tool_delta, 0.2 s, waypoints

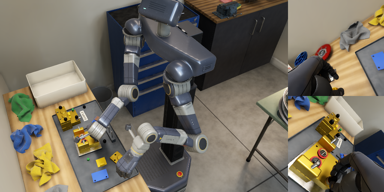R -271 1188 864, 7 99 7, -47 -3 88, 9, tips 14 35 124, 24 59 125, 6 60 124, -11 43 56, -22 42 51. L -82 1076 594, 0 100 0, 78 0 63, 12, tips 15 -28 124, 15 -66 126, 6 -43 74, -10 -40 66, -22 -39 60. Base. Camera 1272, 0 71 71, 100 0 0

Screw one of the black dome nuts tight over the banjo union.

R502501500504499539491t505519493i498490496m500492496r500500500l500500500 L501500500500500500499t500501500i500500500m500500500r500500500l500500500 B500500500
